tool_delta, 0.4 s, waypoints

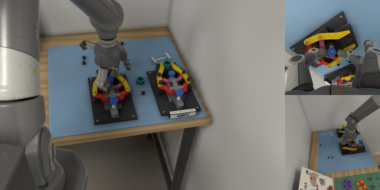R -76 796 856, 2 100 5, 36 -5 93, 28, tips 0 -27 157, 30 103 173, 0 24 160, -30 97 176. Base. Camera 1658, 4 71 70, 100 -5 0

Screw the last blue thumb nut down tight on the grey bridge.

R501499499500505400502t500499500i500517488m500501500r500520487 B500500500
